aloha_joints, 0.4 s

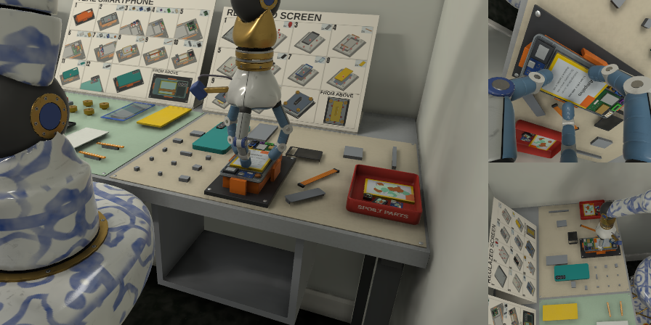R joints -12 12 -34 127 9 42 -40, 386 -116 55, 2 -1 -100, 98 20 1, 53, tips 0 -32 145, 32 16 146, -33 16 146. Torso joints 435. Base. Camera -152 -419 324, 78 46 -42, 52 -85 3
[-0.203, 0.204, -0.587, 2.219, 0.158, 0.738, -0.691, 0.37, 0.000, -0.032, 0.145, 0.032, 0.016, 0.146, -0.033, 0.016, 0.146, 0.435, 0.000, 0.000, 0.000]

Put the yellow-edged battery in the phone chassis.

[-0.199, 0.211, -0.584, 2.224, 0.166, 0.727, -0.698, 0.27, 0.000, -0.027, 0.144, 0.020, 0.012, 0.143, -0.020, 0.012, 0.143, 0.435, 0.000, 0.000, 0.000]
